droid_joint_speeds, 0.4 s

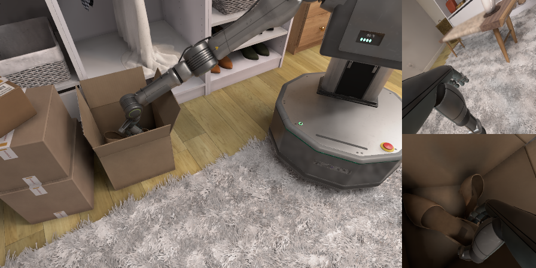R joints 24 49 22 30 -66 57, 418 -819 113, -15 39 -91, -13 -92 -37, 66, tips 18 16 148, 25 100 149, 5 99 150, -15 93 145, -33 95 130. L joints 9 46 116 39 -82 22, 561 451 381, 0 0 -100, -100 0 0, 114, tips 18 13 147, 25 -124 148, 5 -125 149, -15 -125 145, -33 -123 122. Torso joints 224. Camera 1030 -216 1033, -61 -29 -74, -42 91 -1

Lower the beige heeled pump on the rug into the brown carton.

[-0.34, 0.23, 0.90, 0.22, -0.56, 0.29, 0.17, 0.000, -0.036, 0.001, 0.000, 0.035, 0.000, 0.000, 0.033, 0.000, 0.000, 0.039, 0.000, -0.001, 0.036, -0.006, 0.00, 0.00, 0.00, 0.00, 0.00, 0.00, 0.00, 0.000, 0.000, 0.000, 0.000, 0.000, 0.000, 0.000, 0.000, 0.000, 0.000, 0.000, 0.000, 0.000, 0.000, 0.000, 0.000]
